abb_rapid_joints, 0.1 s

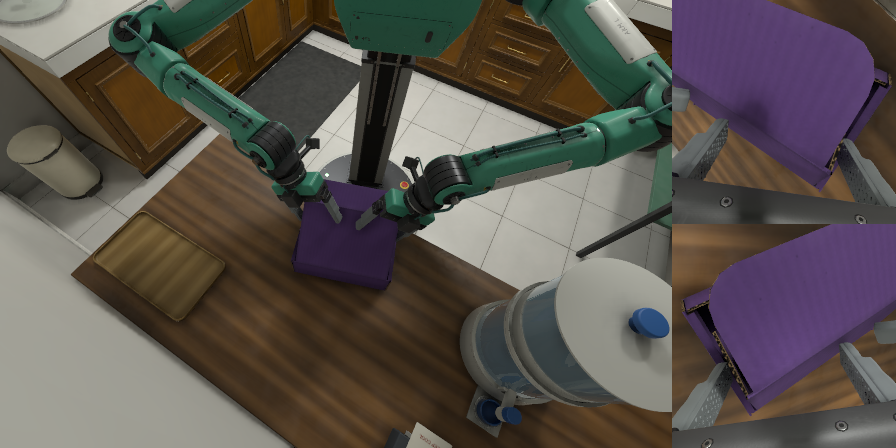R joints 66 49 -84 111 74 -55 75, 558 -131 153, 20 45 -87, 18 86 48, 98. L joints 81 33 -101 103 79 -48 79, 572 18 152, 13 -45 -88, -8 88 -47, 99. Torso joints 767. Base. Camera 910 -56 806, -46 -4 -89, -14 99 3
T_ROB_R: MoveAbsJ [66.4,49.2,-83.8,111.3,73.7,-55.4,74.7], vmax, fine, tool0;
T_ROB_R: g_MoveTo 98.1;
T_ROB_L: MoveAbsJ [81.0,32.6,-101.0,102.9,79.2,-48.1,78.8], vmax, fine, tool0;
T_ROB_L: g_MoveTo 98.6;
Set_torso [767.0];
Set_base [0.0,0.0,0.0];

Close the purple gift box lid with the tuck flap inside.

T_ROB_R: MoveAbsJ [69.1,48.4,-84.4,111.8,74.1,-60.1,73.5], vmax, fine, tool0;
T_ROB_R: g_MoveTo 97.6;
T_ROB_L: MoveAbsJ [79.1,32.9,-99.5,99.1,87.2,-46.9,66.7], vmax, fine, tool0;
T_ROB_L: g_MoveTo 98.0;
Set_base [0.0,0.1,0.0];
